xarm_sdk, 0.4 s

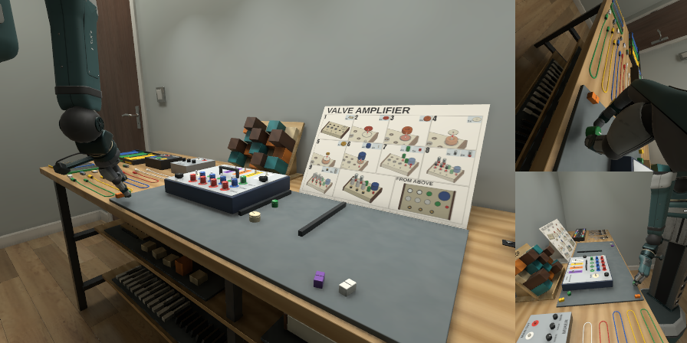R 505 119 43, 31 -28 -91, 72 69 3, 5, tips 15 32 124, 15 61 125, 7 44 67. Base. Camera -104 -406 266, 94 23 -23, 24 -97 -1
arm.set_servo_cartesian([504.7, 118.7, 43.4, 177.8, 24.4, 132.7])
arm.set_gripper_position(45)
arm.move_thumb(15.3, 32.3, 124.1)
arm.move_index(15.5, 60.5, 125.2)
arm.move_middle(6.9, 44.3, 67.0)
base.move(0.0, 0.0, 0.0)

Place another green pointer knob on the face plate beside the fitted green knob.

arm.set_servo_cartesian([528.0, 60.1, 88.6, 177.8, 24.5, 125.1])
arm.set_gripper_position(0)
arm.move_thumb(15.3, 35.8, 123.1)
arm.move_index(15.6, 57.0, 124.2)
arm.move_middle(6.8, 44.3, 67.2)
